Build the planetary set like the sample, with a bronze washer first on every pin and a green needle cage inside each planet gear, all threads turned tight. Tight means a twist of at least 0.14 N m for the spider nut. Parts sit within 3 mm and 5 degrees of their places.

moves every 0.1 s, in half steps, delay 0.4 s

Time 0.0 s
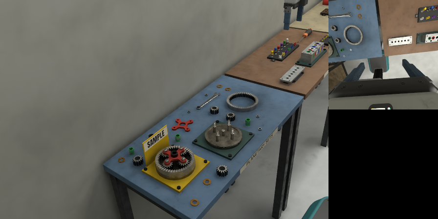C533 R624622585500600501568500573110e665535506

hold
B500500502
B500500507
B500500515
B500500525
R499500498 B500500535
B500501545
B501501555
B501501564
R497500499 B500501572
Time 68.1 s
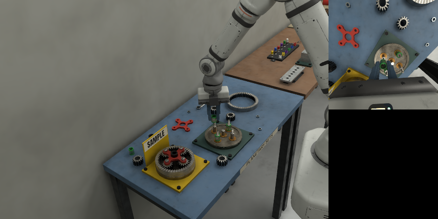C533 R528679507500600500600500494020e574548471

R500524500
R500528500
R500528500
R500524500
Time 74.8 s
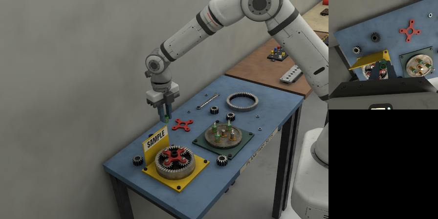C533 R486665492500600500580500560020e556556462

R630514503
R624516502
R612520502
R580528503
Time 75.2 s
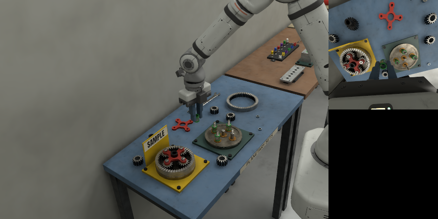C533 R514667493500600500580500560020e572546461

R547534502
R520538501
R508536501
R504522499
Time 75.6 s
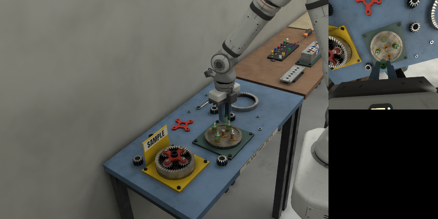C533 R539671493500600500580500560020e585540459

hold
R500500500
hold
hold
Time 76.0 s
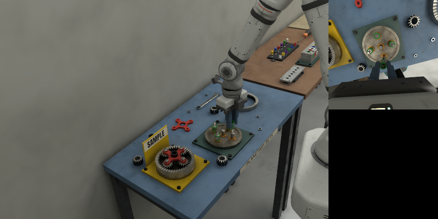C533 R543679494500600500580500560020e583542463

hold
R502500502
R505506503
R505518503
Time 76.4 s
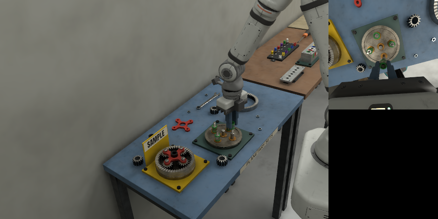C533 R543679494500600500580499560020e583542463

R502530502
R500530500
R500526500
R500524500
R500528500
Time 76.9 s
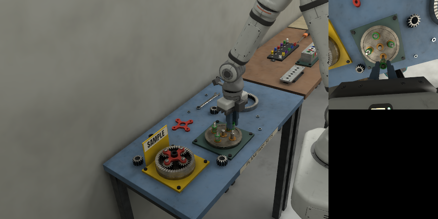C533 R544681494500600500580499560020e582543464

R500528500
R500524500
R500514500
hold
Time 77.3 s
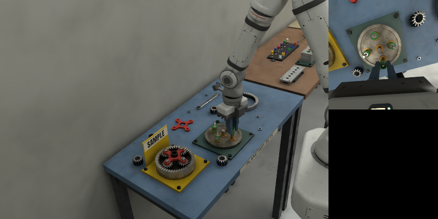C533 R544687494500600500580499560020e578546467

hold
R500498500500500500507
hold
hold
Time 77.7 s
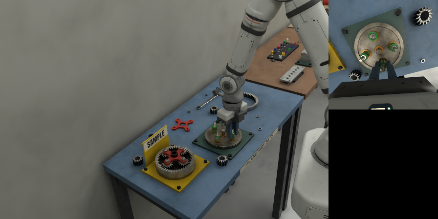C533 R544692494500600500580499560020e574548470

hold
R500498500
R500480500
R500458500
R501432504
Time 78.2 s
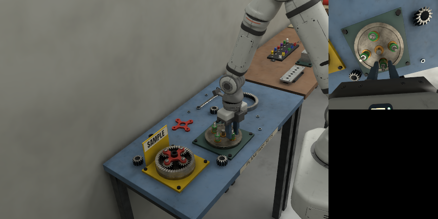C533 R544691494500600500580499560027e574548470

R502422512500504500500
R506440534500520500500
R510472557498540500525
R510506584498558500500
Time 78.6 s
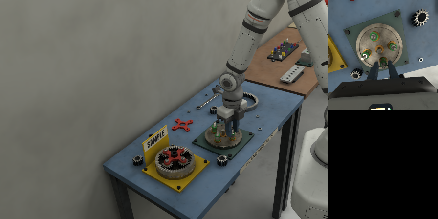C533 R543687494500600500580499560027e577546468

R513526599500568500500
R514536607502572500500
R516538607502572500500
R515540599502568500500
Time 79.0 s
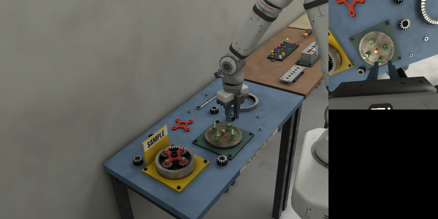C533 R545676501500600500588500548027e586542465

R512540583502558500500
R507540554502536500500
R502536524
R501522506500502500500
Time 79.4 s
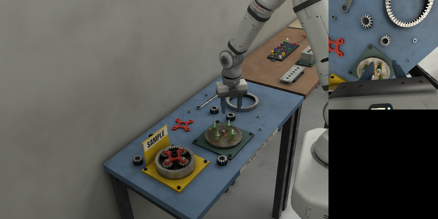C533 R548682522500600500600500500052e583548479

hold
R500500500
hold
hold
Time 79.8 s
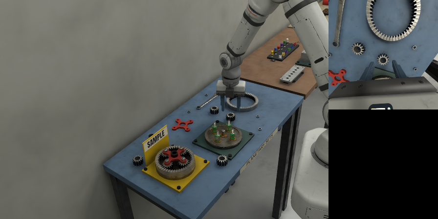C533 R549690534500600500596500472052e580555490

hold
R500516500
R500534500
R498538500500498500500
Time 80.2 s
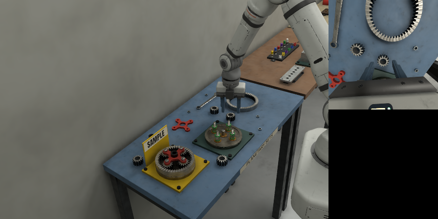C533 R549691534500600500596500472052e580556490

R500530500500498500483
R500516500
hold
hold
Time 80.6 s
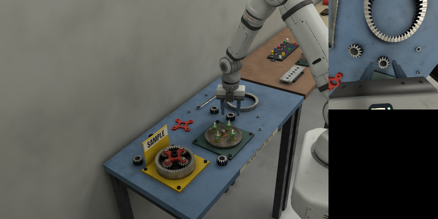C533 R549696534500600500596500472052e579558492

hold
hold
R500496500500500500496
R497478496
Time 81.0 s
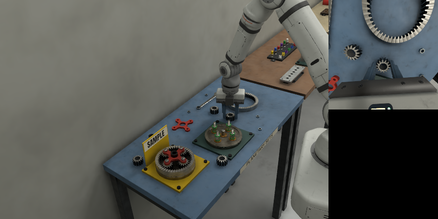C533 R549699534500600500596500473038e577560494

R494458491500498500500
R479446469500492500500
R461442448500486500500
R448436430500484500500
R443434424500482500500
R445436426500482500500
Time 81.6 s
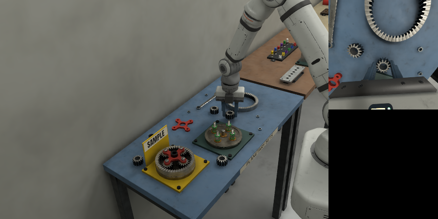C533 R548694534500600500596500474038e578558492

R448446432498482500500
R459474446498486500500
R471502462498490500500
R485522480
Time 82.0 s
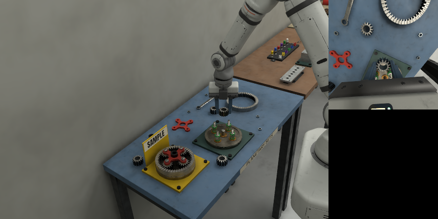C533 R539682521500600501599500484038e578550478

R492528491500498500500
R498520498
hold
hold
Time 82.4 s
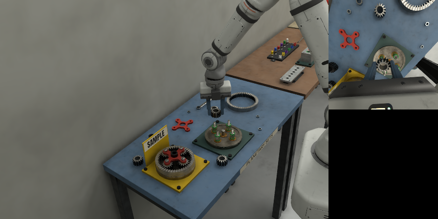C533 R530676509500600500600500495038e577547470

hold
R500500498
R497504496
R497518496
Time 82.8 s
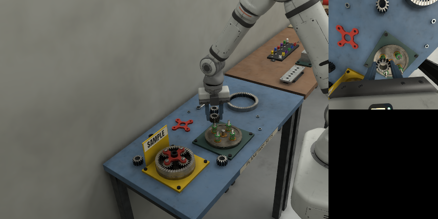C533 R529680508500600500600500496038e574549471

R500530498
R500532500
R500526500
R500524500
R502526500
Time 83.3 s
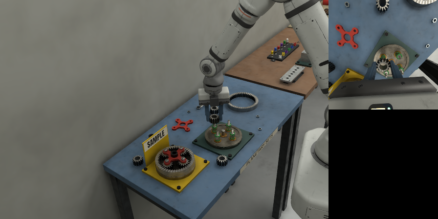C533 R529681508500600500600500495038e573549472

R500528500
R500522500
R500512500
R500504500
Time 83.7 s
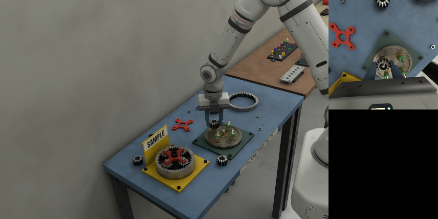C533 R528687508500600500600500495038e570552475

hold
hold
R502500500500500500510
R502500500500500500507
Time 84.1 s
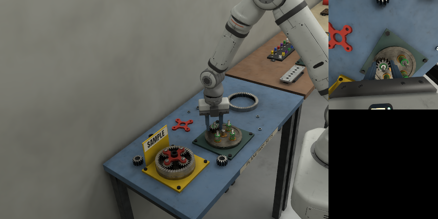C533 R528692508500600500600500495038e567555477

hold
hold
R500494500
R500472500
R500450500
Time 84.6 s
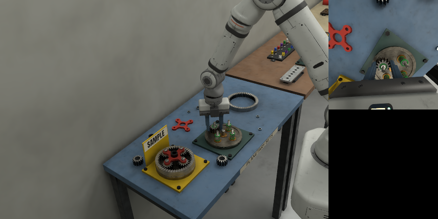C533 R529692508500600500600500495043e568555477

R501442506
R503450520500496500500
R505478552500488500500
R510506584500480500506
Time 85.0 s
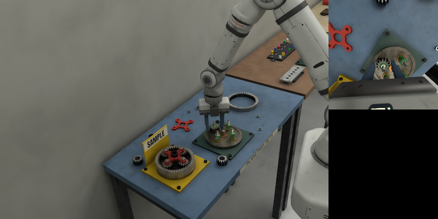C533 R529690508500600500600500495045e569554476

R514524609500472500500
R515528623500470500500
R515530625500470500500
R516530617500470500500
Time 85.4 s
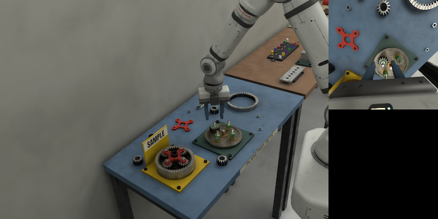C533 R529681512500600500600500499045e574550474

R513528589500478500500
R508522558502486500500
R502514526
hold
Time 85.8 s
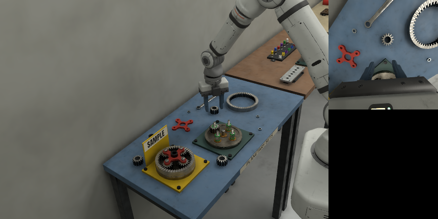C533 R532686536500600500598500519051e573559489

R500500500
hold
R500502500
R500516500500498500500
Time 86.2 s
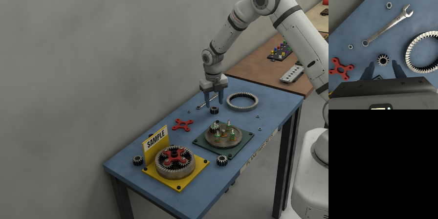C533 R534691550500600500595500531051e573566498

R500532500
R498538500
R500530498500500500483
R500516498
hold
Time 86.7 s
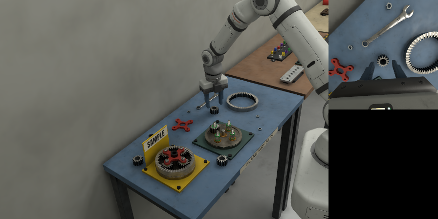C533 R534692550500600500595500531051e572566498

hold
hold
hold
R500494500
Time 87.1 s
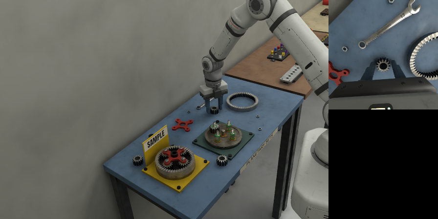C533 R534698550500600500595500532043e570570500

R501474496
R504450485
R509440454500498500500
R515442420500496500500
R521448393500494500500
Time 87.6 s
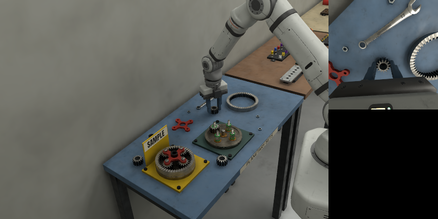C533 R534698550500600500595500532038e570570500

R522452379
R524454374498496500500
R524456374498494500500
R524458378
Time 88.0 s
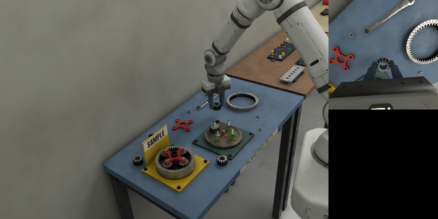C533 R536686539500600501594500533038e574560492

R523464385498496498500
R517486410498496498500
R512510437
R505528469
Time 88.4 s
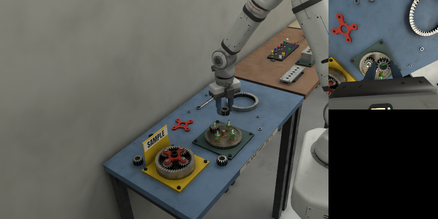C533 R541677513500600501593500537038e581547474

R502532486500500500500
R501522496
hold
R500500500
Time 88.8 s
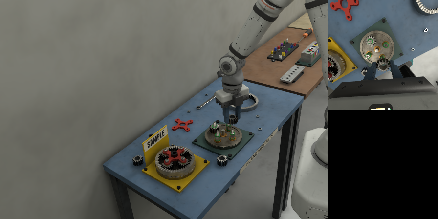C533 R544676496500600500592500539038e586541462

hold
hold
R498500498
R497504496
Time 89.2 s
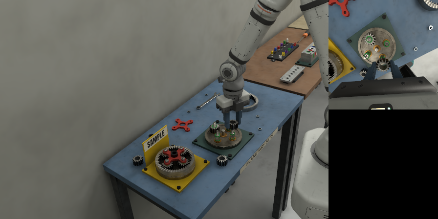C533 R544679495500600500592500539038e583542464

R497518496
R498530498
R500530500
R500526500
R500524500
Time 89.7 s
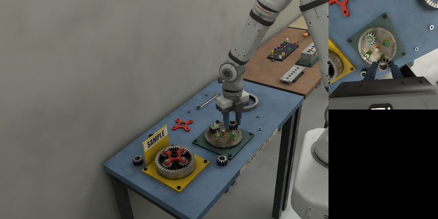C533 R544680494500600500592500539038e583542464

R500528500
R500528500
R502522500
R500512500
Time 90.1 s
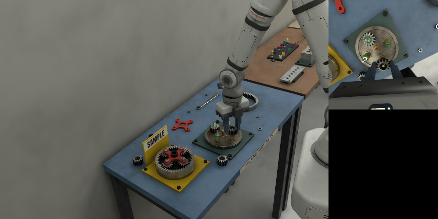C533 R543687494500600500592500539038e578545467

hold
R500500500
hold
R500500500500500500510
